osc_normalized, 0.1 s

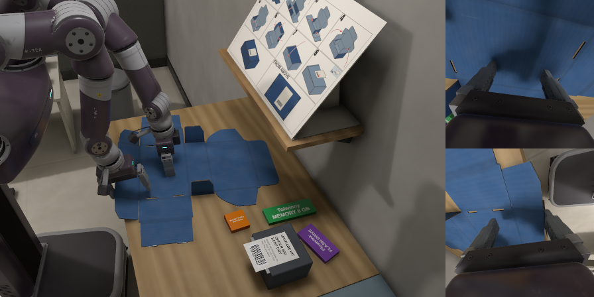R 337 -97 35, 23 8 -97, -97 1 -23, 94. L 454 23 16, 10 0 -99, -1 100 0, 94. Base. Camera 461 -783 846, 14 71 -69, 99 -15 5

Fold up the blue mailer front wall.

[0.035, -0.002, 0.052, 0.000, 0.000, 0.000, -0.99, 0.000, 0.000, 0.000, 0.000, 0.000, 0.000, -1.00, 0.000, 0.000, 0.000]
